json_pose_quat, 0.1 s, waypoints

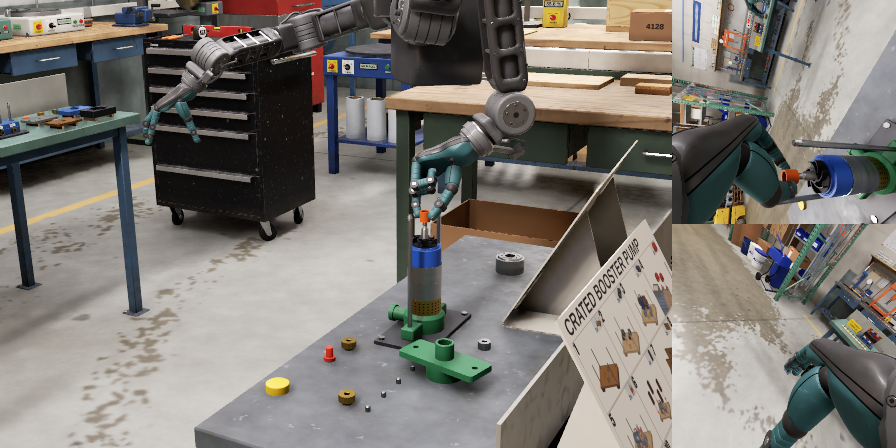R 612 -174 208, 0 0 -100, 100 0 0, 96, tips 15 -12 123, 21 106 124, 4 106 125, -13 107 122. L 85 555 219, 35 50 -79, -82 57 -1, 5, tips 16 -31 124, 16 -57 125, 7 -45 63, -10 -43 55. Base. Camera 277 2028 663, -3 -95 -30, -100 4 -2
{"right": {"position": [0.612, -0.174, 0.208], "rotation": [0.000, -0.707, -0.707, 0.000], "gripper": 0.096, "thumb": [0.015, -0.012, 0.123], "index": [0.021, 0.106, 0.124], "middle": [0.004, 0.106, 0.125], "ring": [-0.013, 0.107, 0.122]}, "left": {"position": [0.085, 0.555, 0.219], "rotation": [0.287, -0.442, 0.837, 0.147], "gripper": 0.005, "thumb": [0.016, -0.031, 0.124], "index": [0.016, -0.057, 0.125], "middle": [0.007, -0.045, 0.063], "ring": [-0.010, -0.043, 0.055]}, "base": [0.000, 0.000, 0.000]}

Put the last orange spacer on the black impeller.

{"left": {"position": [0.084, 0.554, 0.209], "rotation": [0.281, -0.441, 0.839, 0.151], "gripper": 0.000, "thumb": [0.016, -0.041, 0.121], "index": [0.018, -0.047, 0.121], "middle": [0.007, -0.045, 0.062], "ring": [-0.010, -0.042, 0.056]}}
